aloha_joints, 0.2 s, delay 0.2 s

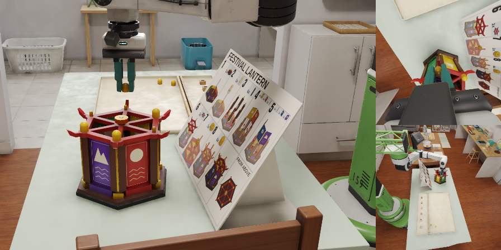R joints -74 75 92 99 -75 -91 72, 752 164 205, 0 0 -100, -99 13 0, 17. Torso joints 512. Base. Camera 773 1231 557, -15 -91 -39, -99 15 2
[-1.283, 1.304, 1.598, 1.728, -1.304, -1.586, 1.259, 0.18, 0.512, 0.000, 0.000, 0.000]

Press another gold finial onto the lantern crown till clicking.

[-1.309, 1.304, 1.597, 1.689, -1.301, -1.577, 1.323, 0.00, 0.512, 0.000, 0.000, 0.000]
